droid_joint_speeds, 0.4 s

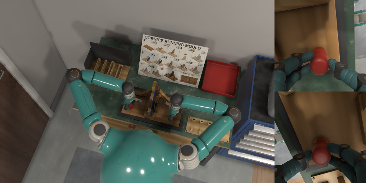R joints 98 60 -69 131 89 -89 108, 363 -113 77, 0 0 -100, 97 -26 0, 22, tips 0 -20 145, 12 20 146, -12 19 146. L joints 118 73 -96 135 -87 71 -106, 361 166 77, 0 0 -100, -98 20 0, 22, tips 0 20 144, 12 -18 146, -12 -20 146. Torso joints 415. Base. Camera -292 -128 1718, 41 15 -90, 28 -96 -3

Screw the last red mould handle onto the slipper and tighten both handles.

[0.01, -0.01, -0.02, -0.02, 0.00, 0.01, 2.04, 0.94, 0.000, 0.000, 0.000, 0.000, 0.000, 0.000, 0.000, 0.000, 0.000, -0.06, 0.00, 0.05, -0.02, 0.00, 0.03, -2.06, 0.94, 0.000, 0.000, 0.000, 0.000, 0.000, 0.000, 0.000, 0.000, 0.000, 0.003, 0.000, 0.000, 0.000]
